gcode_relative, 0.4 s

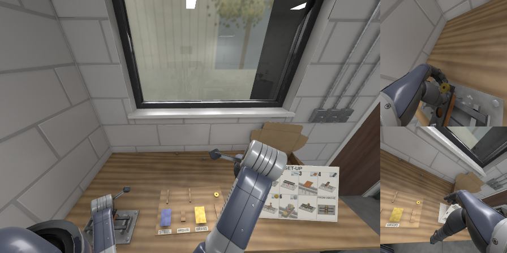R 466 -38 398, 0 0 -100, 100 0 0, 96, tips 15 -12 123, 21 106 124, 4 106 125, -13 107 122, -28 104 102. L 326 542 75, 0 1 -100, -39 -92 0, 22, tips 16 -29 124, 23 -66 125, 6 -67 125, -10 -41 57, -22 -41 53. Base. Camera 119 31 803, 82 27 -51, 31 -95 0

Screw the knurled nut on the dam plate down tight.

T2 G91 G1 X-0.6 Y0.7 Z-0.2 A0.5 B0.0 C-36.9 S8.0
T2 M100 (thumb) -1.3 0.9 0.7
T2 M100 (ring) -0.5 -0.7 -0.9
T2 M100 (little) -0.4 -1.0 -1.7
